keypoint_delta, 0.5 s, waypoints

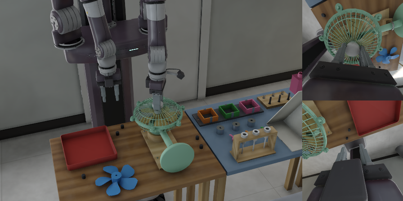R -190 870 1309, 0 100 0, -99 0 -14, 42. L 4 874 1264, 0 100 1, -20 1 -98, 42. Base. Camera 1792, -2 56 83, 100 3 0

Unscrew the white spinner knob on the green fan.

R520500495500500486500500514 L530470510502500510498500490 B501499500
